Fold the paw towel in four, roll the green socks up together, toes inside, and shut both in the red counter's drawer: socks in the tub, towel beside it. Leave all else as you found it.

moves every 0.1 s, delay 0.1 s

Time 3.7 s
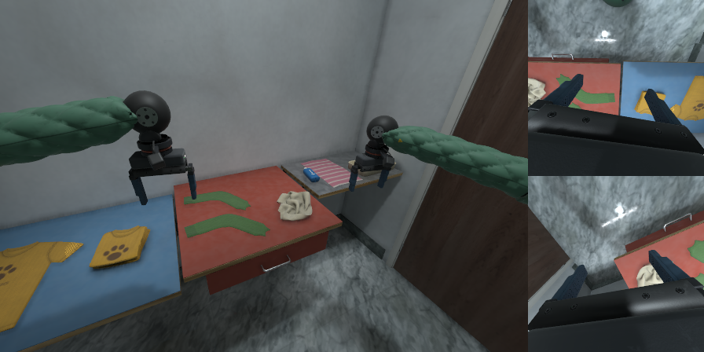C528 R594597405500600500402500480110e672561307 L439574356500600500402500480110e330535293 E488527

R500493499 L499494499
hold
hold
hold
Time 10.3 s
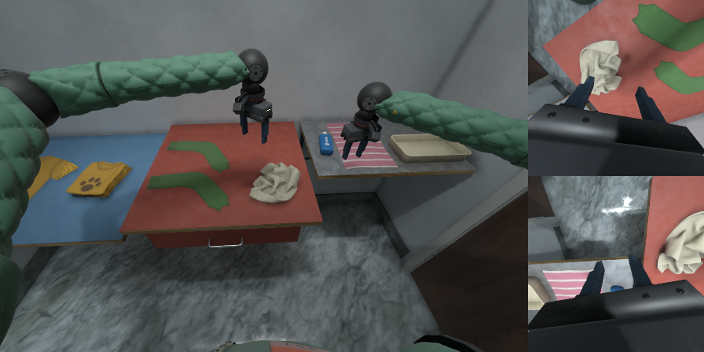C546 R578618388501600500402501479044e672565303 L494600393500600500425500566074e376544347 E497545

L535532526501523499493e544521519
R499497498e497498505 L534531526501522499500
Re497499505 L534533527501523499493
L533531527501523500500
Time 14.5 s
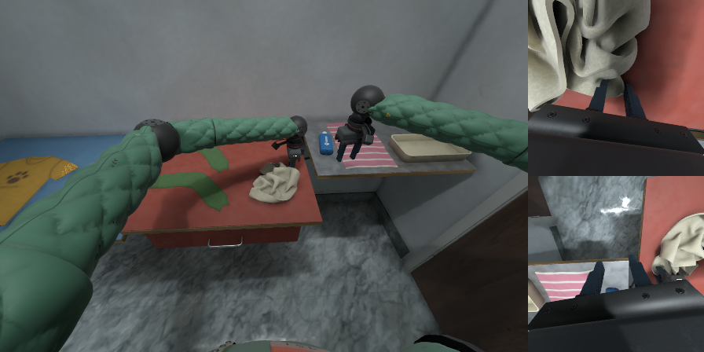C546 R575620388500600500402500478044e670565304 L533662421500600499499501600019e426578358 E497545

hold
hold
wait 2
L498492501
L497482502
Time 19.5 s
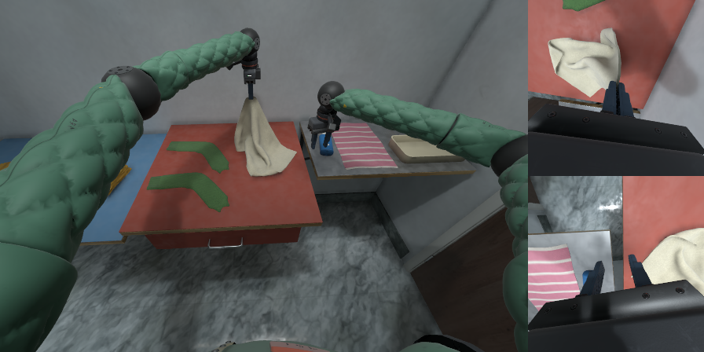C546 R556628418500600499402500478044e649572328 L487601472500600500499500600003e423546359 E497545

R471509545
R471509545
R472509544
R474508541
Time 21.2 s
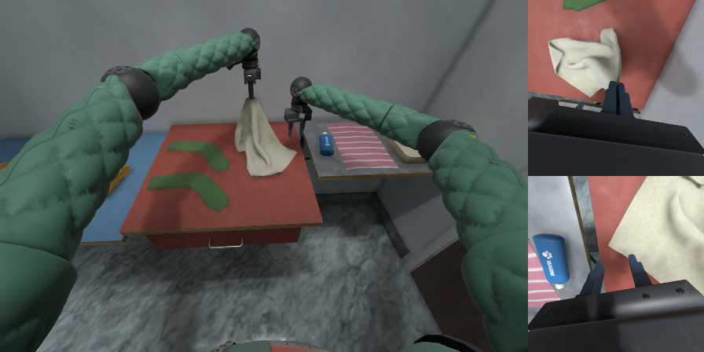C546 R538637449500600500402500478044e617575349 L487601471500600500499500600003e423546359 E497545

R505542500500499500500
R504547500500499500500
R503542500
R501531499
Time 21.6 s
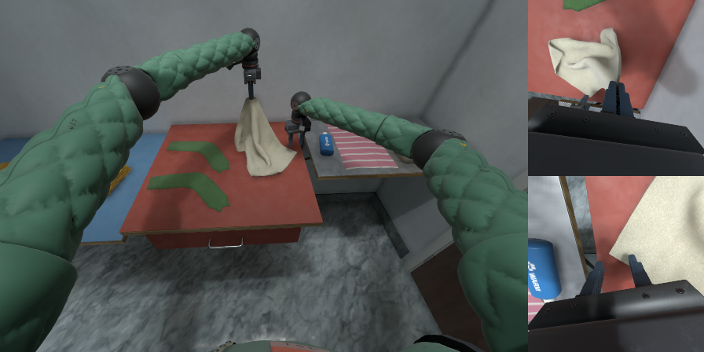C546 R540653450500600500403500477044e616582348 L487601471500600500499500600003e423546359 E497545

R500520498
R499509498
hold
R499501499500500500460
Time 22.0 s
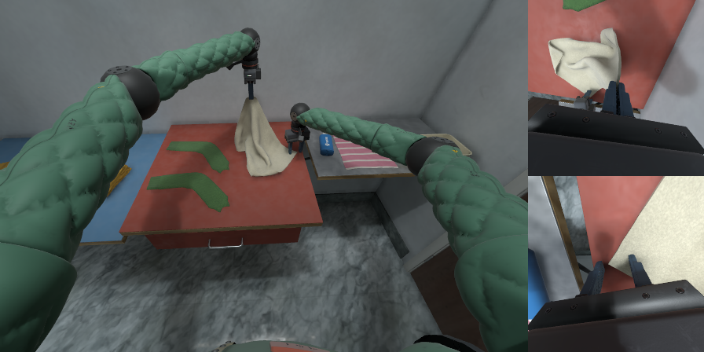C546 R541663450500600500403500476044e614586347 L487601471500600500499500600003e423546359 E497545

R499500499500500500460
R499500499500500500460
R500500499500500499490
R499500499500500499495
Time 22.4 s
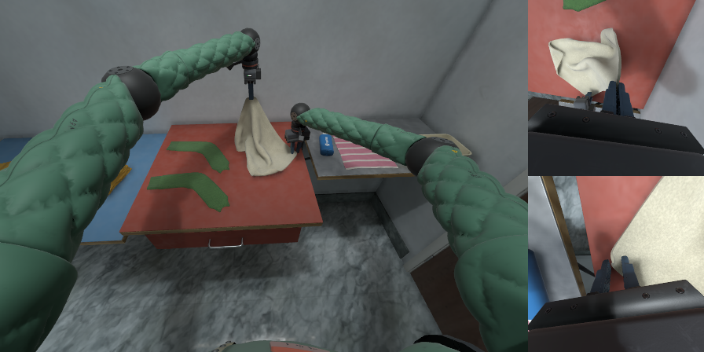C546 R541663450500600500403500477010e614587347 L487601471500600500499500600003e423546359 E497545

R499501498
hold
hold
hold
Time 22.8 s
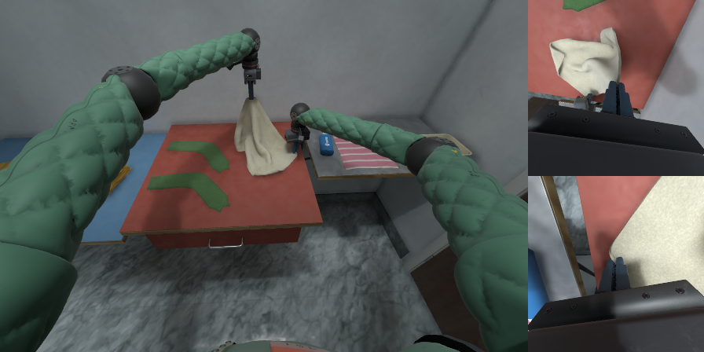C546 R541663450500600500403500477004e614586347 L487601471500600500499500600003e424546359 E497545

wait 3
R500492496 L498497495
R500482494 L498496492
R500467491 L497494488
R500456489 L496492484
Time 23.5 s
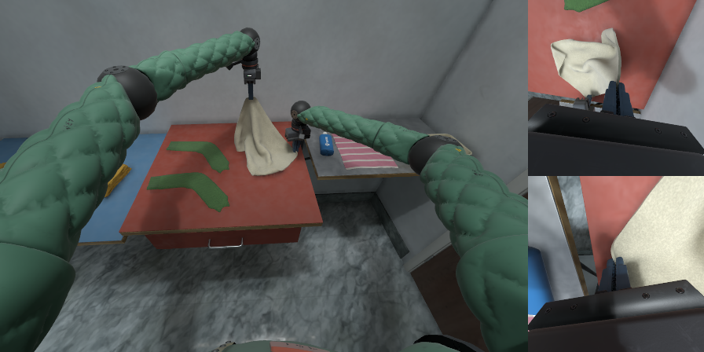C546 R541659449500600500403500476004e615585347 L487601469500600500499500600003e421546359 E497545

R501451486501499500500 L494491480500500499500
R500452482 L494492476501500499500
R502455475501499500500 L492493467
R503458469501498500500 L491492458502500500500e465501491
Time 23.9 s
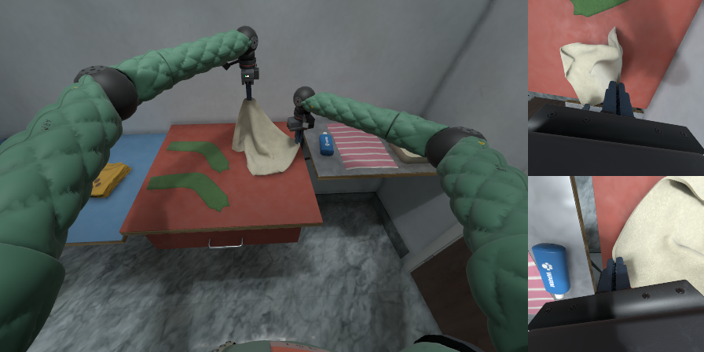C546 R541640443500600501403501475004e623578345 L485598461500600501499499600003e411546357 E497545

R504465463502497500500 L489492451502499500500e461500489
R505466460502497500500 L489491446502499500500e459501486
R505467458502497500500 L488492444502500500500e461502485
R504468458502497500500 L488492444502500500500e463502484
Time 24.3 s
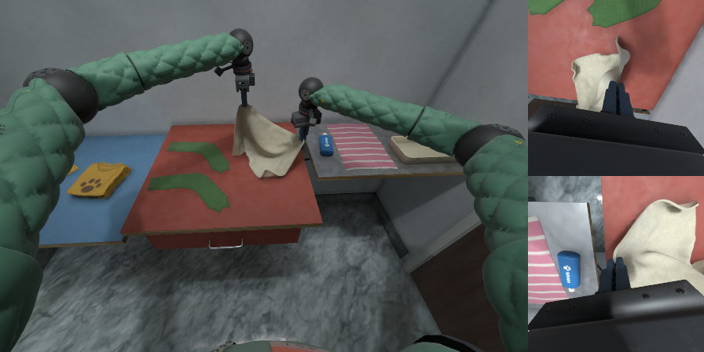C546 R543627428500600505404502472003e635572339 L481596442500600505498495600003e390545352 E497545

R504468459502497500500 L488492445502499500500e466502484
R504468460502497500500 L489492446e469500484
R505469459502496500500 L488493444502500500500
R505468458503496500500 L488492444502500500500
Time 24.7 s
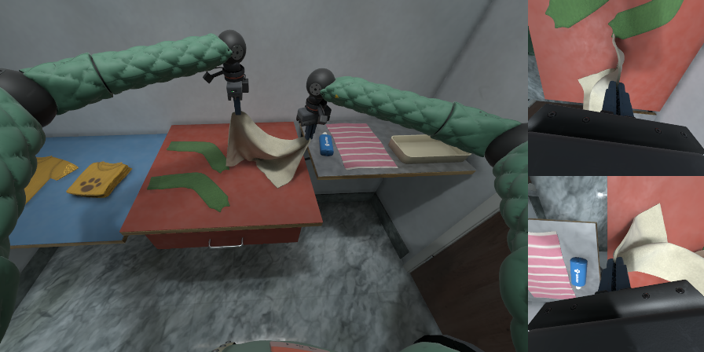C546 R545614412500600509405503468003e645567332 L476593420500600509497491600003e373543344 E497545

R504468459503497500500 L488492445502499500500
R504468458502497500500 L488492445502499500500e475500483
R504468459502497499500 L488492445502500500500e475499482
R505468459502496499500 L488492444502500500500e477498482
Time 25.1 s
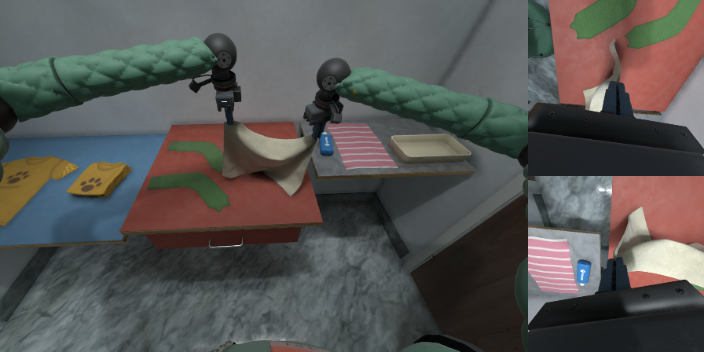C546 R547601396499599513407504464003e654562325 L471590399500599513496487599003e360542336 E497545

R504469460502496500500 L489493446502499500500e477500482
R504469461502497500500 L489492448502499500500e478499482
R503476469502498500500 L491493459502500500500e486499487
R501484479 L493495471501500500500
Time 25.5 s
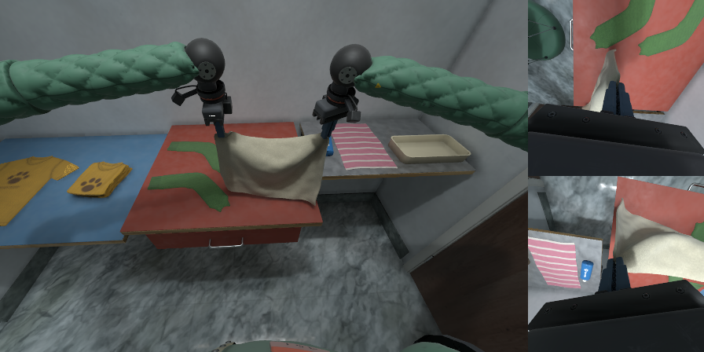C546 R549589380499598517409506460003e661557319 L467587378500599517496483599003e349540328 E497545

R501491489500499500500 L496497485
R500496497
hold
hold
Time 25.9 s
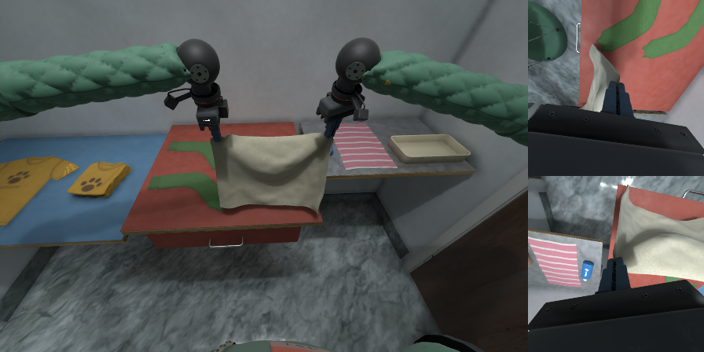C546 R550586377499598518409506459003e663555317 L466586373500599517496483598003e346540326 E497545

hold
L499498498501500500500
R499497497
R498497497
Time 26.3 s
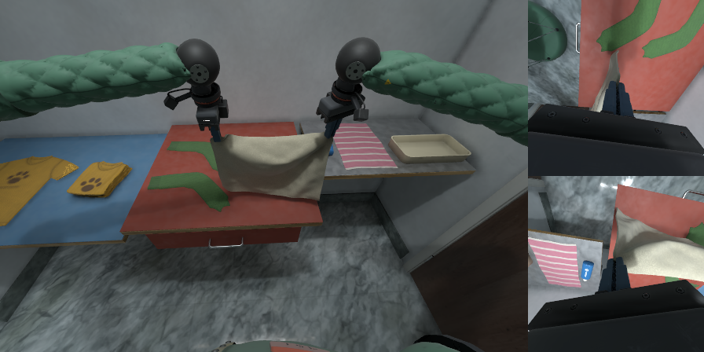C546 R550586377499598518409506459003e663555316 L466586373500598517496483598003e346539325 E497545

hold
hold
hold
hold
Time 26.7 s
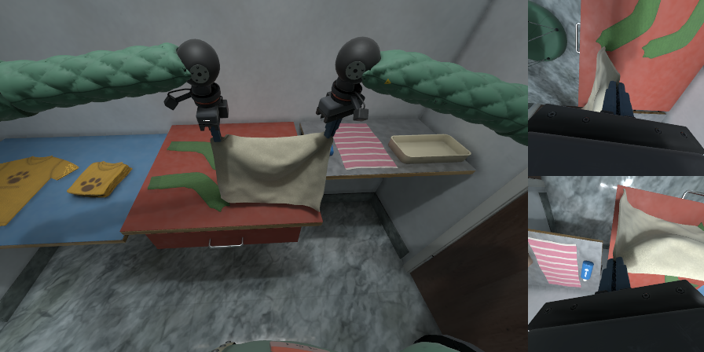C546 R549586377499598518409506459003e663555317 L466586373500598517496483598003e346539325 E497545

hold
hold
hold
hold
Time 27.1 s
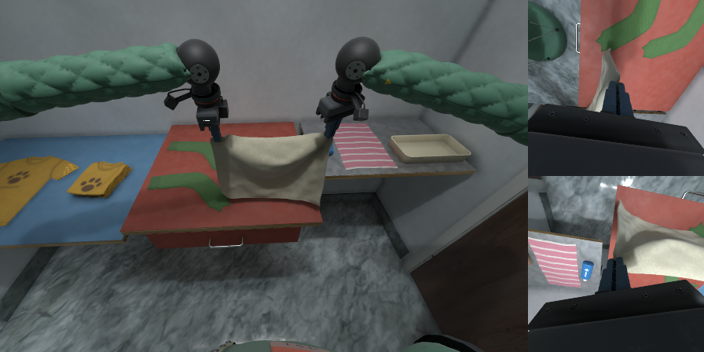C546 R549586376499598518409506459003e663555317 L466586373500598517496483598003e346539325 E497545

hold
hold
hold
hold
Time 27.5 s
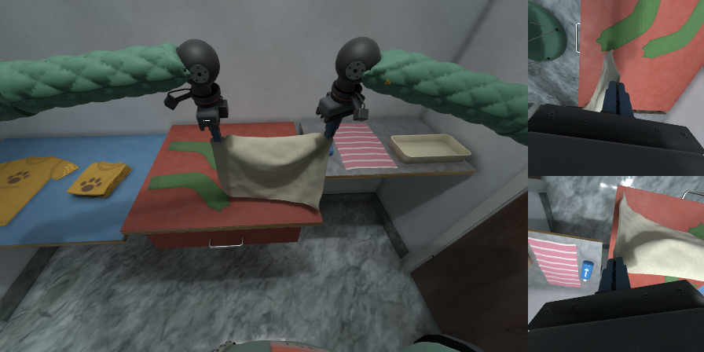C546 R549586376499598518409506459003e663555317 L466586373500598517496483598003e346539325 E497545

hold
hold
hold
hold
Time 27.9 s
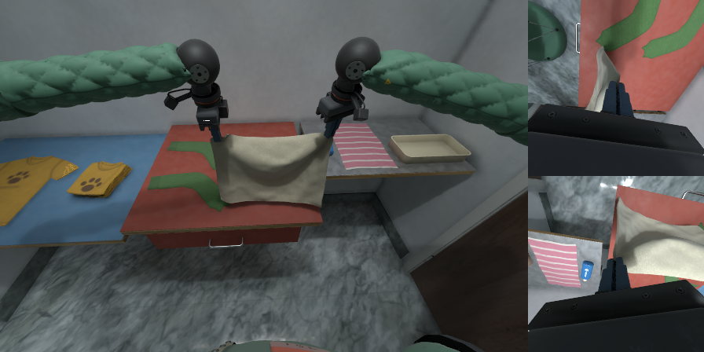C546 R549586376499598518409506459003e663555317 L466586373500598517496483598003e346539325 E497545

hold
hold
hold
hold
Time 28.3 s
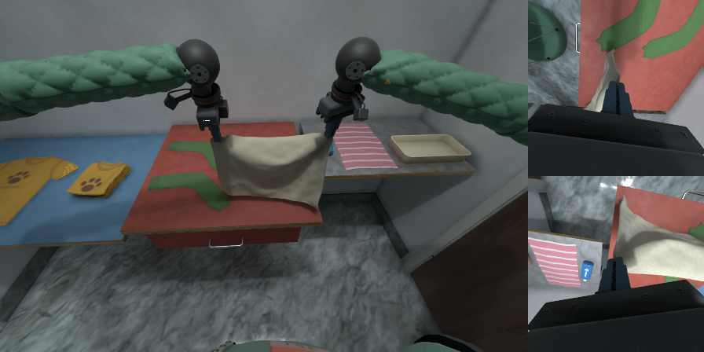C546 R549586376499598518409506459003e663555317 L466586373500598517496483598003e346539325 E497545

hold
hold
hold
hold
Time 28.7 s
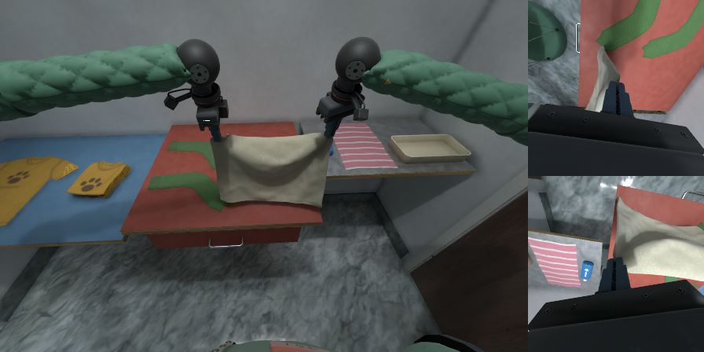C546 R549586376499598518409506459003e663555317 L466586373500598517496483598003e346539325 E497545

hold
hold
hold
hold
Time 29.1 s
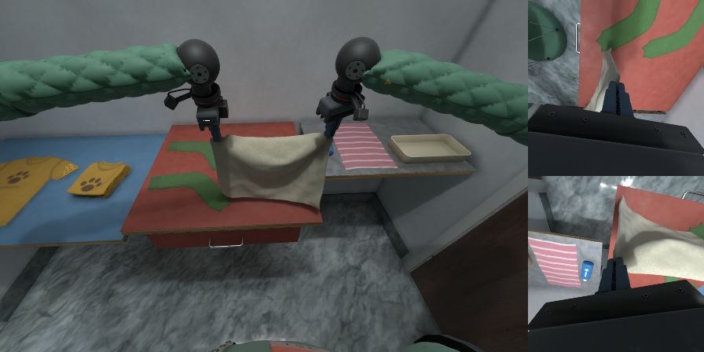C546 R549586376499598518409506459003e663555317 L466586373500598517496483598003e346539325 E497545

hold
hold
hold
hold
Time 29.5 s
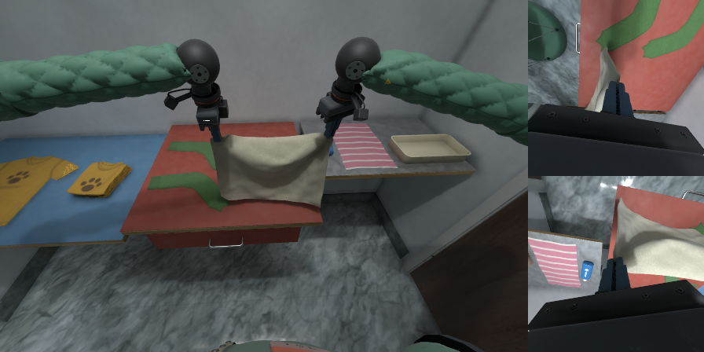C546 R549586376499598518409506459003e663555317 L466586373500598517496483598003e346539325 E497545

hold
hold
hold
hold
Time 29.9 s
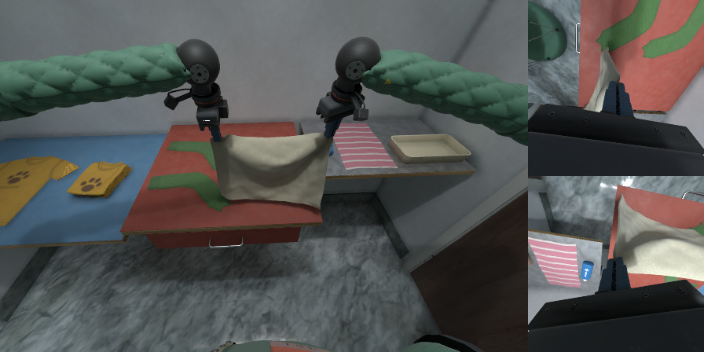C546 R549586376499598518409506459003e663555317 L466586373500598517496483598003e346539325 E497545

hold
hold
hold
hold
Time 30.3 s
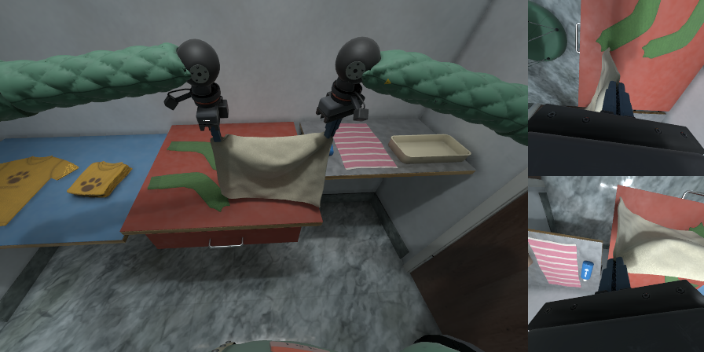C546 R549586376499598518409506459003e663555317 L466586373500598517496483598003e346539325 E497545

hold
hold
hold
hold
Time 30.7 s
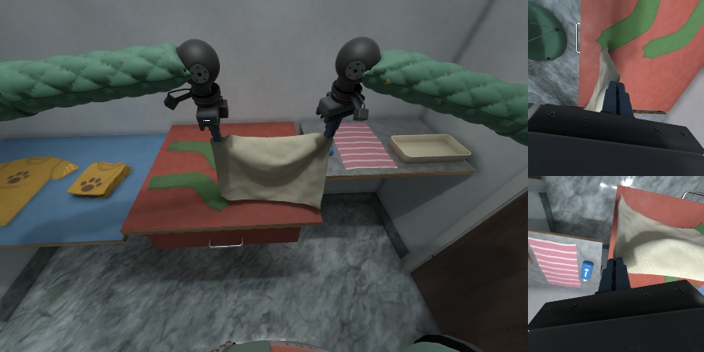C546 R549586376499598518409506459003e663555317 L466586373500598517496483598003e346539325 E497545

R502502505 L501502505
R505507513 L502506513
R508514524500500499500e497505504 L504511523
R509518532 L506514530
R508520536 L505517535501499501500
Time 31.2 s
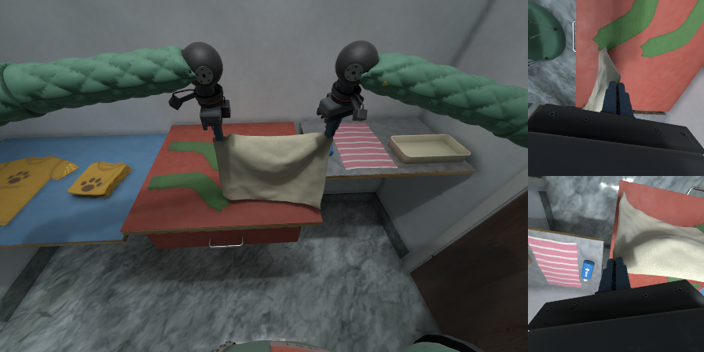C546 R552589382499598518409507459003e663556317 L467589379500599517496483598003e348541328 E497545

R505520536500500500500 L503519536
R502520536 L500519536e515512513
R498519536 L498519536e513510511
R497520536 L496520535
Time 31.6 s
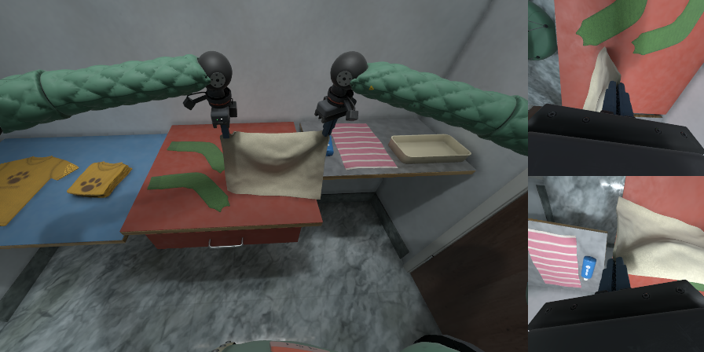C546 R554599397499599517409506459003e660560319 L469597393499599517495483598003e353545332 E497545

R496522536 L496522535
R497525534 L496525535
R497526533 L498526534
R497526532 L497527532e516515511
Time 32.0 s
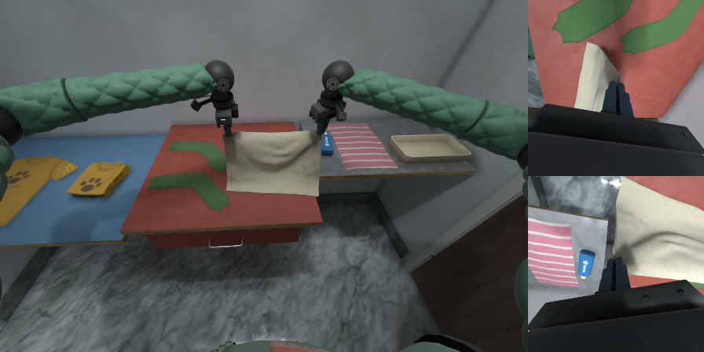C546 R554608412500599517409507459003e654564325 L468607408499599517495483598003e358550336 E497545

R497527532 L497527531
R497528530 L497527530
R497529530 L497530530
R497528530 L497529530
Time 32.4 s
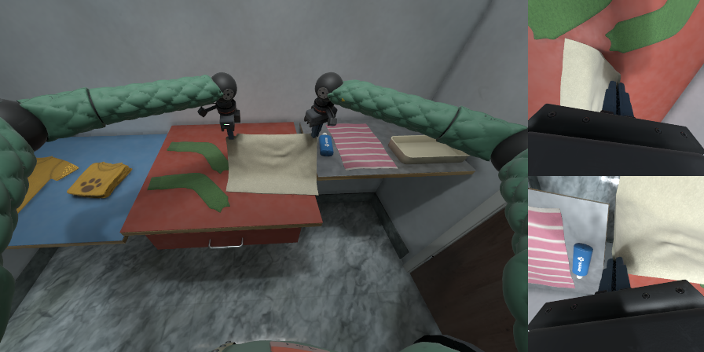C546 R553621426499599517409507459003e647569331 L467620422499599517495483598003e364556339 E497545

R496529530 L497530530
R497529530 L497528530e523517512
R497528529 L497528529e526517513
R497522523 L498522524e523514511
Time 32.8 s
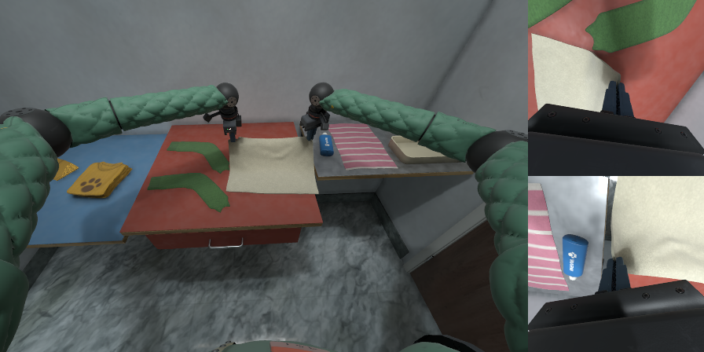C546 R553633438500599517409507459003e640574336 L467632434499599517495483598003e371562343 E497545

R498514516 L498515516
R498507507 L498506507
L499500501
hold
